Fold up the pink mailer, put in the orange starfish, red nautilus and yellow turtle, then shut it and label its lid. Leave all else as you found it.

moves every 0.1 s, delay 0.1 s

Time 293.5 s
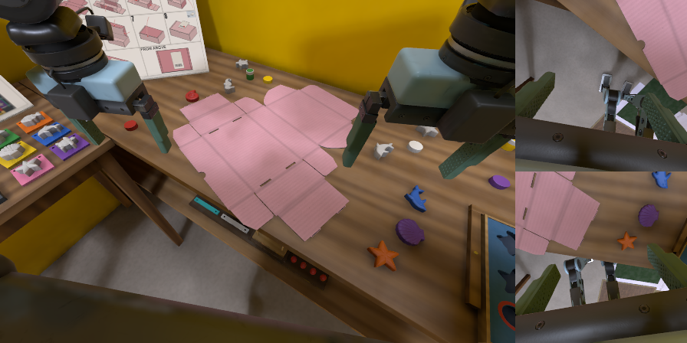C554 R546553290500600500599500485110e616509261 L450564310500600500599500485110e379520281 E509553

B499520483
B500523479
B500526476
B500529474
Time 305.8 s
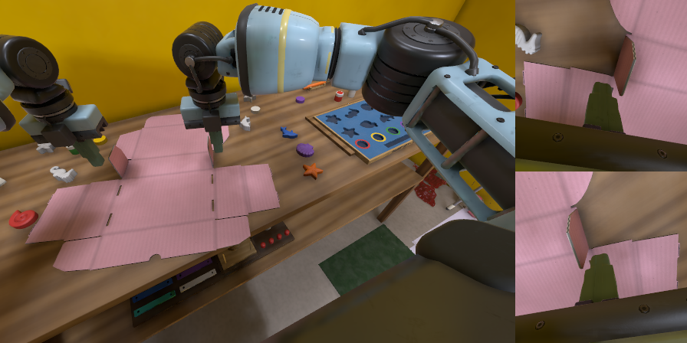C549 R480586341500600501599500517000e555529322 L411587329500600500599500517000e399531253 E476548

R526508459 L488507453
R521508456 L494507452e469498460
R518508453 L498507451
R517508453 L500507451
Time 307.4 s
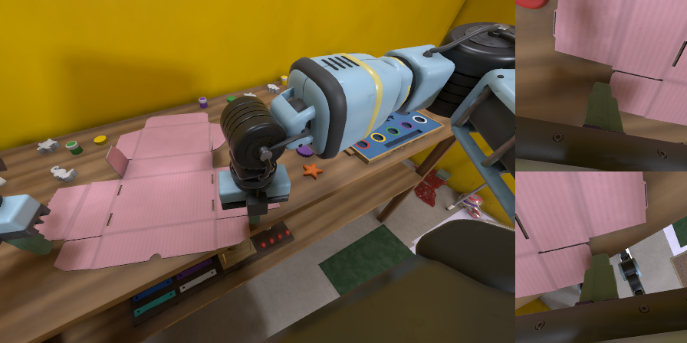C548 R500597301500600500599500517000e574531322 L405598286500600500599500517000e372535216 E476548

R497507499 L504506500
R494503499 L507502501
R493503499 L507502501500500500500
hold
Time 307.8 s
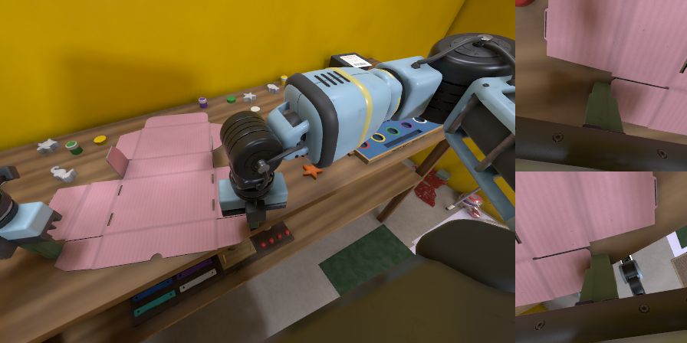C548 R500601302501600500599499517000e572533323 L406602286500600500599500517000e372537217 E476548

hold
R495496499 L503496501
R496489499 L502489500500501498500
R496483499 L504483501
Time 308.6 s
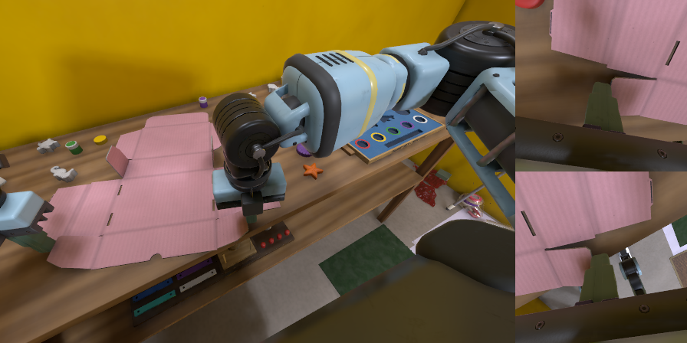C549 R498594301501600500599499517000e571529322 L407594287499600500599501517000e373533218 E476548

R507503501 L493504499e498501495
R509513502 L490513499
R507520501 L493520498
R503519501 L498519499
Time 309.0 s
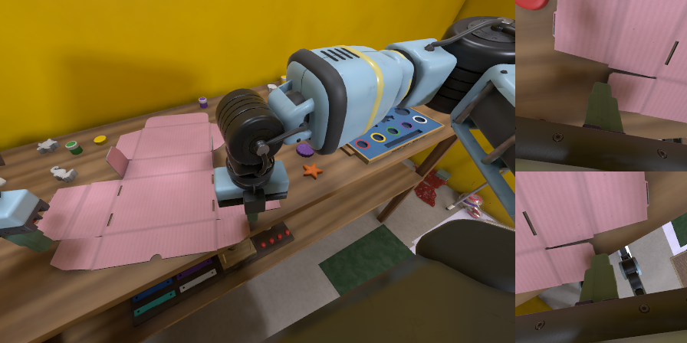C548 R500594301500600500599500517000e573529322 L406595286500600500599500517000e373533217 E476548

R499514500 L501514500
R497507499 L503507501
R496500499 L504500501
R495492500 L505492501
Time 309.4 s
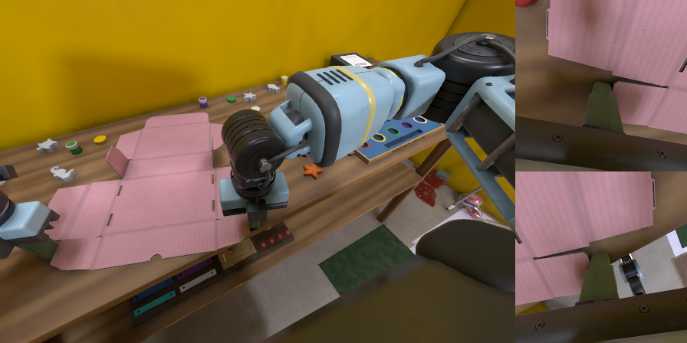C548 R500600301500600500599500517000e573533323 L406601286500600500599500517000e373536217 E476548

R493486500 L507486501
R489481499 L512481502
R484478497 L516479502
R478479496e481486499 L522480503e502495506
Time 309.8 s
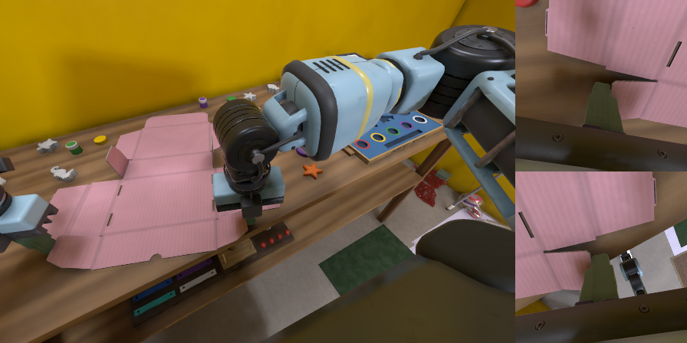C548 R498595301501600500599499517000e571530323 L408596287500600500599500517000e373534218 E476548

R473482496e476487498 L527483504e507488514
R469488495 L531489505
R467493495 L533493506
R467501495 L533501506
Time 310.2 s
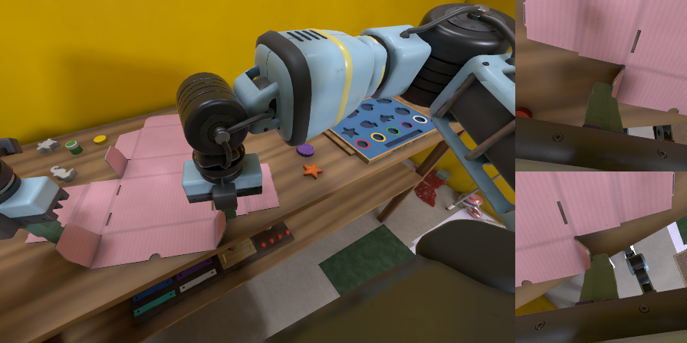C548 R487587299501600500599499517000e561525322 L419588288500600500599500517000e376530224 E476548

R468509495 L532508505
R472517495 L528516505
R477522496 L523522504
R484522498 L516522503e507508512
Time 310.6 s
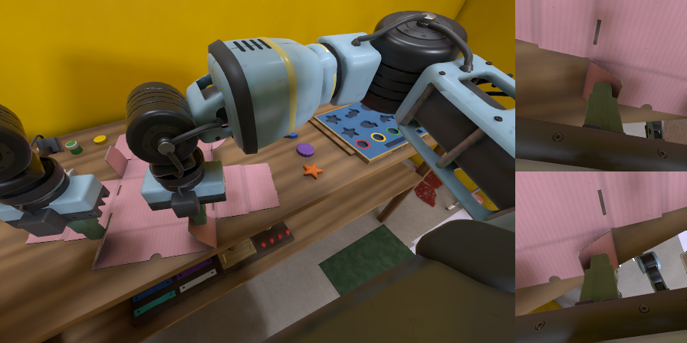C548 R474590297501600500599499517000e547528320 L432591290500600500599500517000e381531233 E476548

R490518499 L509518502e505506508
R496511500 L504511501e502503503
R500502500 L500503500
R507486501 L493486499
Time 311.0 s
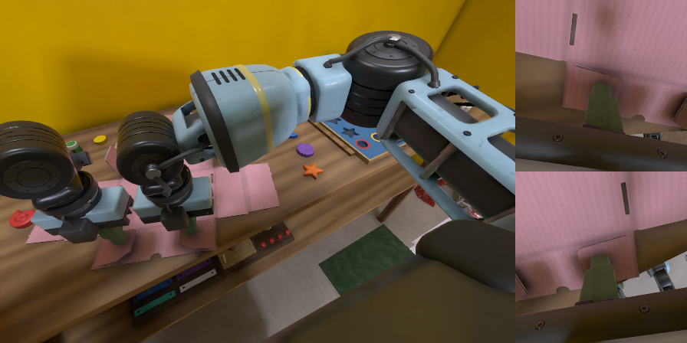C549 R469598296501600500599499517000e542532319 L437599291500600500599500517000e383534236 E476548

R516471502 L485471497
R526468504e528479504 L474468495e495492490
R532474505499504501540 L470473494500502500540
R522481504498521502540 L487476497503511498540e493489484
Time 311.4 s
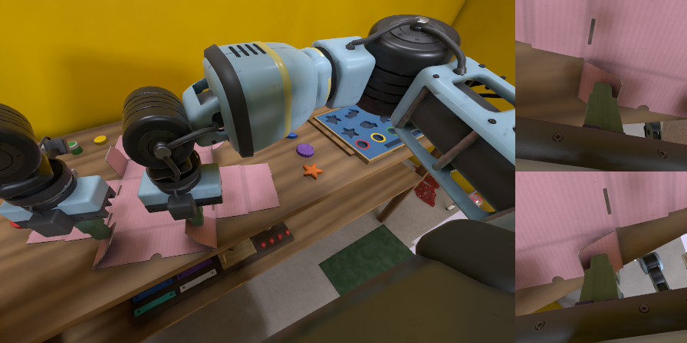C548 R476589297500600500599500517000e549527320 L430590290500600500599500517000e380531232 E476548

R508487501496539503540 L511477501505522496540e498487493
R501490499494550503540 L528486503507533494540e501496501
R500492499494553504540 L536496503509541492540
R499494497494553504540 L538501504510545491540
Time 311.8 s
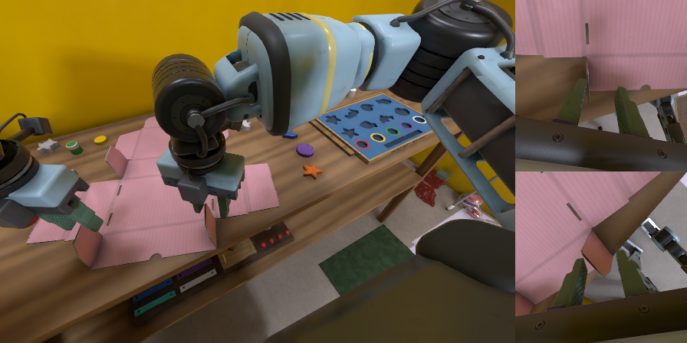C548 R481583298495600496595503468045e558523321 L432581290507600506599494487044e378527228 E476548

R499496495494553504526e510490498 L538502504511545491538
R499498494494553504500 L538502504511544492500e505513511
R499502493495550504500 L537501503510544492500e507511513
R500515495497533502500 L538500503510544491500
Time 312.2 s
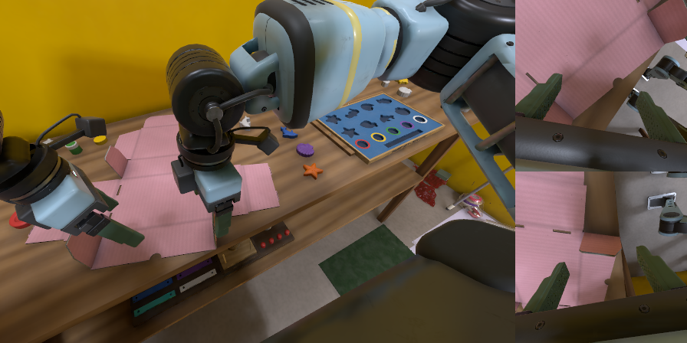C549 R481580296486599495544502410085e563519320 L448581292525596511568490428096e380533231 E476548

R500529499 L536503504510543491500
R500538500 L523516503506528495500
R500535501500500501500 L509529502503511498500
R500523500 L501536500e499517499
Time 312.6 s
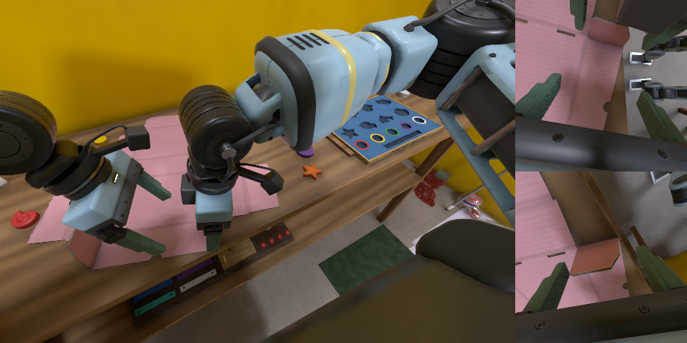C549 R481591295483599497516500401085e562523321 L462584293540592503518496402096e384541238 E476548

L499536499e499515498
L499529500
L499521500
L500517500
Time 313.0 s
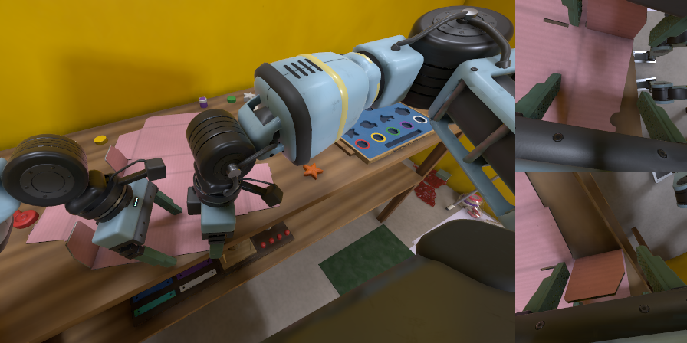C548 R481597295482598497516500401085e562526322 L463598293541591504516497401096e384547238 E476548

L500517499
R500501501 L500518499
hold
hold
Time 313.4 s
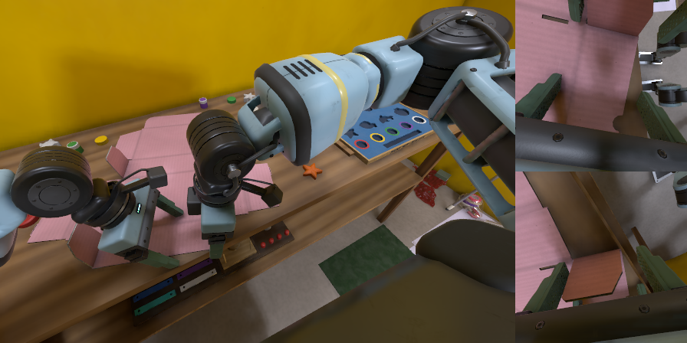C548 R481597295482598498516500401085e561527323 L463600294541591508516501401095e383549237 E476548

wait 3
R499501503
R499501504
hold
hold
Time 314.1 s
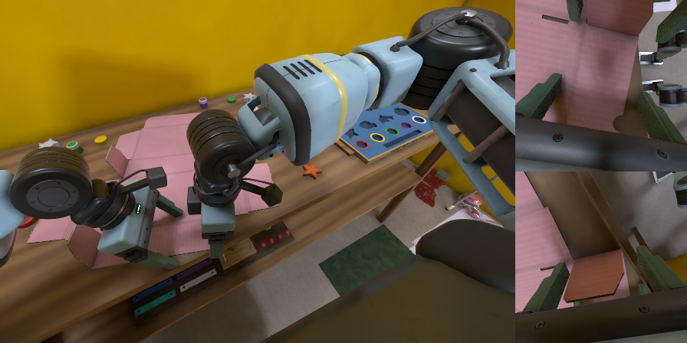C548 R481597296482598497516500401085e562527323 L462600294541591508516502401095e383549237 E476548

R498500507
R498498512
R498495512
R498493510
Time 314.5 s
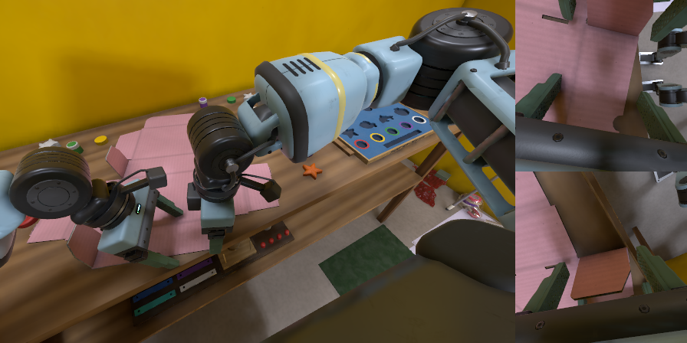C548 R480596298483598497516500401085e562527323 L462600294541591508516502401095e383549237 E476548

R498491508
R498490508
R498488510
R498487513
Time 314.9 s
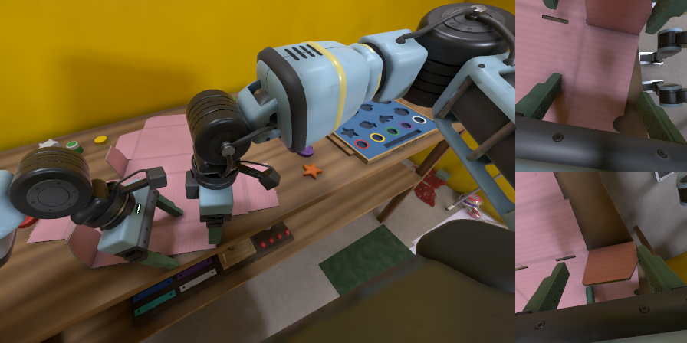C548 R480592301483598497516500401086e563526323 L462600294541591508516502401095e383549237 E476548

R497487518
R496487522
R495489527
R495492530
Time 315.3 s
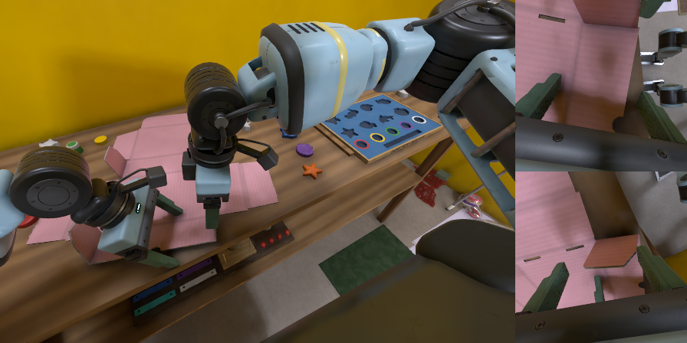C548 R479586306483598496517499401087e564524322 L462600294541591508516502401096e383549237 E476548

R495498532e498497499
R495503531e497500500 Le503504504
R496509529
R496513526 L500515498494500500484
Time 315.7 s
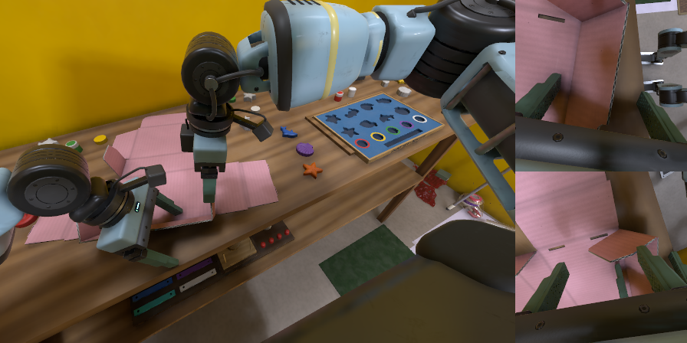C548 R477582316482598495517498401086e563522322 L462599294541591508516502401096e383548237 E476548

R498515516502500499500 L500505502
R499515507 L499495506494500500460
R501514501 L499493513495500500460
L497494522498500500460
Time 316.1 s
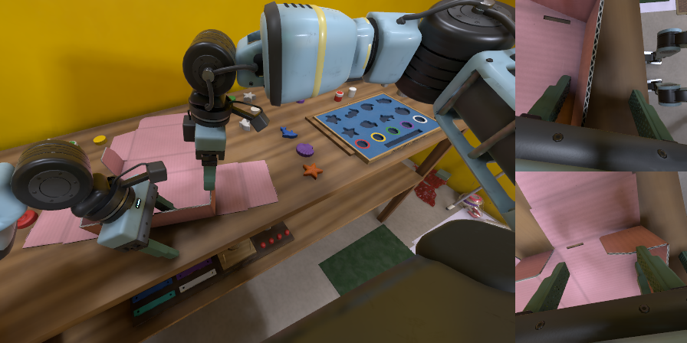C549 R476583323482598495516498401085e563524321 L462599295541591506517499401066e384548238 E476548

R501513499 L497498517499500500460
L498500507499500500462
L499503502
R500508499 L500506501
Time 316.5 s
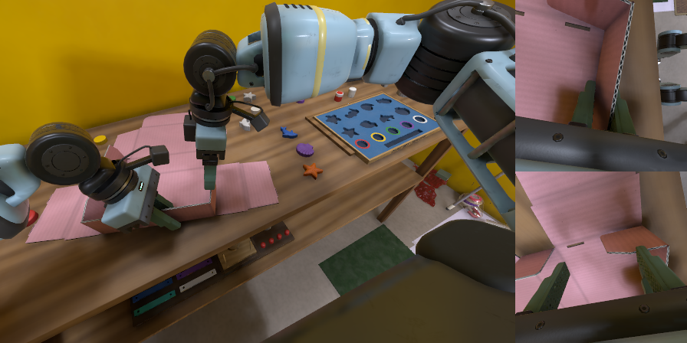C548 R476584323482598495516498401085e563525322 L461598301541591504516497401010e387547242 E476548

R499492506 L500511501
R497480515 L500516501
R495482530 L500517500
R493494541
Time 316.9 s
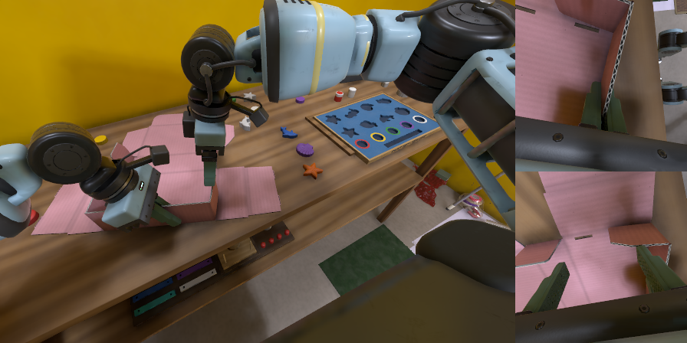C548 R476580326483598497516499401085e562523322 L461598302541591504515498401003e387548242 E476548

R492501546
R492504545
R494517536
R496532525
